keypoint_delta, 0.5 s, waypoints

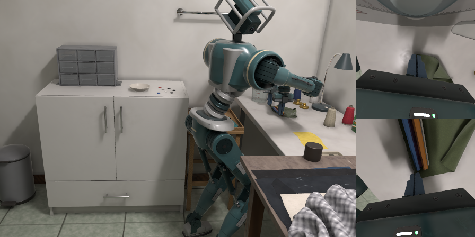R 636 627 1841, 0 100 0, 100 0 7, 2. L 622 627 2035, 1 100 0, 100 -1 6, 2. Base. Camera 1416, 1 35 94, 100 -4 0

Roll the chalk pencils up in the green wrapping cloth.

R481498499505499499496499498 L480497499496501500505501501 B500500500
